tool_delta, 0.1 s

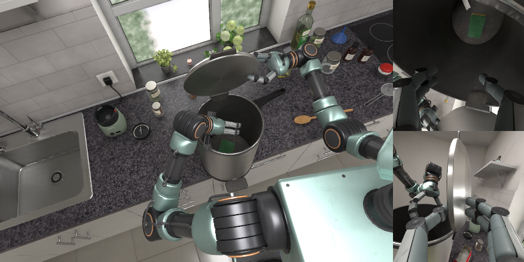R 120 646 546, -91 -15 -38, -34 -27 90, 25, tips 0 -22 146, 12 20 147, -12 19 147. L 31 751 399, 42 81 40, -88 26 40, 76, tips 0 47 145, 12 -46 146, -12 -46 146. Camera 1088, -8 89 45, 100 9 0

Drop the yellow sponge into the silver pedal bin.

R500500500500500500485t500506498i500495499m500498500 L495498494500500500510t500508500i500491500m500492500
